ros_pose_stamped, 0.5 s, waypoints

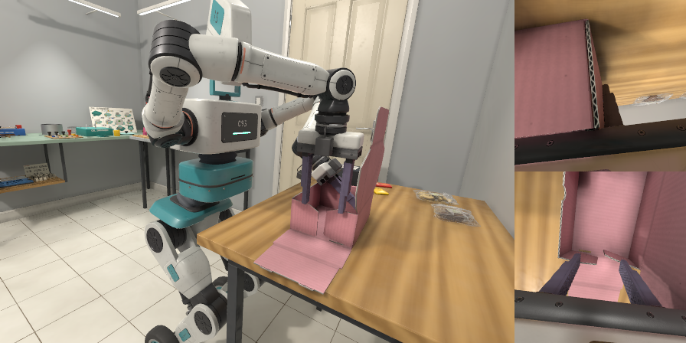R 494 -141 894, -1 10 -100, 100 1 -1, 75. L 541 77 830, 78 0 -63, 0 100 0, 10. Base. Camera 648 -676 1090, -52 82 -24, 83 55 5
right_pose: {position: {x: 0.4938, y: -0.1415, z: 0.8945}, orientation: {x: -0.704, y: -0.708, z: -0.031, w: 0.037}}
right_gripper: {position: 0.0750}
left_pose: {position: {x: 0.5415, y: 0.0770, z: 0.8300}, orientation: {x: 0.001, y: 0.903, z: 0.000, w: 0.429}}
left_gripper: {position: 0.0102}
base: {forward: 0.0000, left: 0.0000, turn_left: 0.000}

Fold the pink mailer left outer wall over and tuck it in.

right_pose: {position: {x: 0.4917, y: -0.1432, z: 0.8826}, orientation: {x: -0.703, y: -0.709, z: -0.024, w: 0.042}}
right_gripper: {position: 0.0747}
left_pose: {position: {x: 0.5443, y: 0.0764, z: 0.8120}, orientation: {x: 0.005, y: 0.897, z: -0.002, w: 0.443}}
left_gripper: {position: 0.0295}
